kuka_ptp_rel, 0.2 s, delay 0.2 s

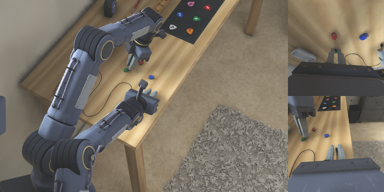R joints -75 88 -27 60 42 0 163, 417 452 24, 52 63 -57, 77 -63 0, 13. L joints 35 46 -15 59 -17 82 -28, 370 594 26, -38 -7 -92, 18 -98 0, 11. Torso joints 437. Camera 250 -393 1334, 9 54 -84, 97 -23 -4

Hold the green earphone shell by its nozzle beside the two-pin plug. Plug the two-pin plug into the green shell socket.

R: PTP_REL {A1 0.14, A2 0.12, A3 0.21, A4 -0.02, A5 -0.07, A6 -0.21, A7 -0.10}
L: PTP_REL {A1 0.05, A2 0.19, A3 0.01, A4 -0.02, A5 0.02, A6 -0.17, A7 0.04}
